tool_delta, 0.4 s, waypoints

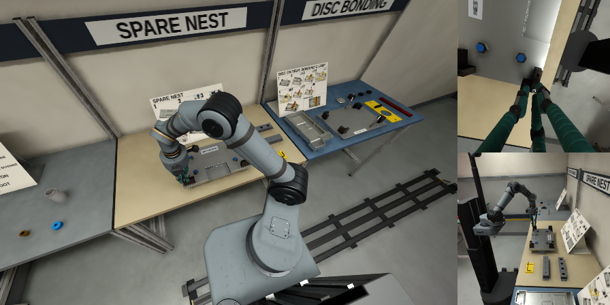R -209 676 381, -1 100 0, 98 1 -21, 19. Base. Head -17 52. Camera 783, 0 78 62, 100 0 0

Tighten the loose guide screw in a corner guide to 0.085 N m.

R500500500499500443500 B500501500
